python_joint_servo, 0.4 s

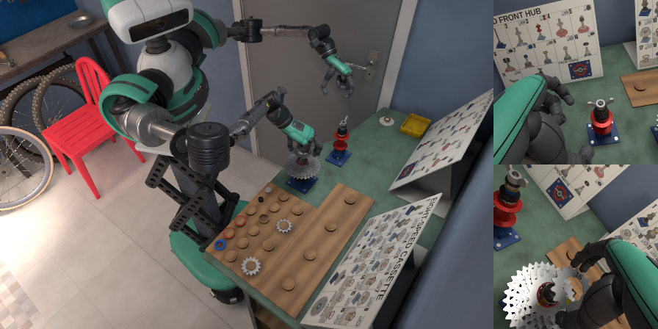R joints 100 27 -112 114 51 -73 100, 448 -12 183, 1 0 -100, 100 -3 1, 64, tips 15 7 125, 24 86 126, 6 87 125, -10 42 58, -22 41 53. L joints 46 59 -38 102 80 -61 26, 525 213 251, -8 -42 -90, -98 19 -1, 40, tips 15 -9 117, 15 -85 118, 6 -43 75, -9 -40 66, -21 -39 60. Torso joints 376. Base. Camera 567 -792 995, -26 62 -74, 95 28 -10
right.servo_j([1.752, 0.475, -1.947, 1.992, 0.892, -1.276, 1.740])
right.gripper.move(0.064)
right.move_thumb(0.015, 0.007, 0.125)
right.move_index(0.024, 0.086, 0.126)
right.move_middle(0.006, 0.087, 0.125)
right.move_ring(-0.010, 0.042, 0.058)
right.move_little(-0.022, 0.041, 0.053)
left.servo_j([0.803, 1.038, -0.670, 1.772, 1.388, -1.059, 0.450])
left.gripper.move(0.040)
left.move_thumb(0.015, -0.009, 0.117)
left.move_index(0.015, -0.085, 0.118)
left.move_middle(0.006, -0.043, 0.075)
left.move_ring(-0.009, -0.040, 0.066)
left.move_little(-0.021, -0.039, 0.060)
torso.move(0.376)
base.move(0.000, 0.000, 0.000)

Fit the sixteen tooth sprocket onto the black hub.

right.servo_j([1.654, 0.329, -1.960, 1.864, 0.887, -1.430, 1.988])
right.gripper.move(0.049)
right.move_thumb(0.015, 0.013, 0.125)
right.move_index(0.024, 0.083, 0.126)
right.move_middle(0.006, 0.084, 0.125)
right.move_ring(-0.011, 0.042, 0.058)
right.move_little(-0.021, 0.041, 0.053)
left.servo_j([0.795, 1.036, -0.674, 1.769, 1.384, -1.049, 0.446])
left.move_thumb(0.016, -0.009, 0.117)
left.move_index(0.015, -0.084, 0.118)
left.move_ring(-0.009, -0.040, 0.065)
torso.move(0.381)
